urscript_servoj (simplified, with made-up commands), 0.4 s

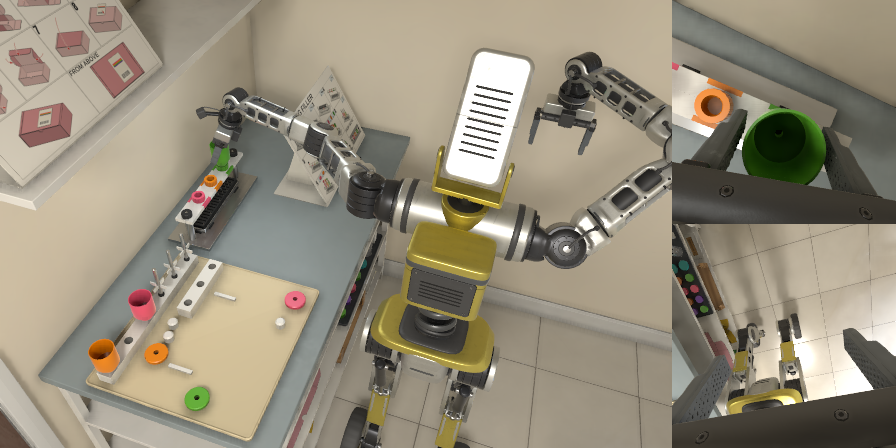R joints 145 40 -112 101 -48 98 -124, 366 -171 415, 0 0 -100, 0 -100 0, 110. L joints 78 38 78 47 -77 -76 21, 302 781 169, -8 37 -93, 97 23 0, 70. Torso joints 424. Base. Camera -914 -35 1250, 68 23 -70, 34 -94 2
right: servoj([2.5222, 0.6924, -1.9513, 1.7612, -0.8324, 1.7147, -2.1602])
right: rq_move(0)
left: servoj([1.3538, 0.6698, 1.3676, 0.8209, -1.3447, -1.3346, 0.3578])
left: rq_move(93)
set_torso([0.424])
set_base([0.000, 0.000, 0.0000])

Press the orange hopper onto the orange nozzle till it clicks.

right: servoj([2.5227, 0.6913, -1.9507, 1.7599, -0.8315, 1.7157, -2.1601])
left: servoj([1.5384, 0.6929, 1.2567, 0.8842, -1.4321, -1.4400, 0.2598])
left: rq_move(84)
